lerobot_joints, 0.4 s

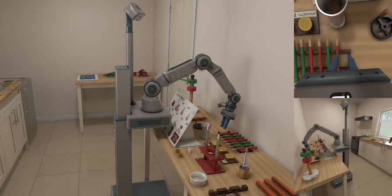R joints 12 56 3 86 -7 53 -8, 574 -102 72, -26 -1 -96, -5 100 0, 29. Torso joints 607. Base. Camera -287 -1566 760, 19 94 -29, 98 -19 1
{"j1.pos": 11.5, "j2.pos": 55.8, "j3.pos": 2.6, "j4.pos": 86.2, "j5.pos": -6.9, "j6.pos": 53.1, "j7.pos": -8.0, "grip.pos": 26, "t1.pos": 607.4, "forward.pos": 0.0, "left.pos": 0.0, "turn_left.pos": 0.0}

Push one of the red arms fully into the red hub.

{"j1.pos": 13.7, "j2.pos": 58.2, "j3.pos": 2.1, "j4.pos": 82.8, "j5.pos": -6.1, "j6.pos": 53.9, "j7.pos": -8.4, "grip.pos": 26, "t1.pos": 607.4, "forward.pos": 0.0, "left.pos": 0.0, "turn_left.pos": 0.0}
